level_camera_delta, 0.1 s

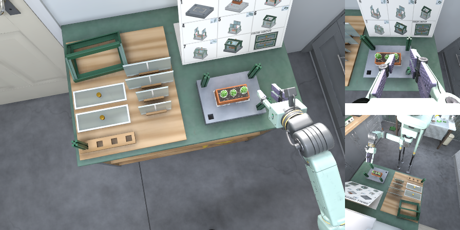R 311 823 254, -14 70 70, 98 0 20, 35. Base. Camera 1035, 1 98 22, 100 -1 0

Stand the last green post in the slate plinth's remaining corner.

R452502488500500500500 B500500500
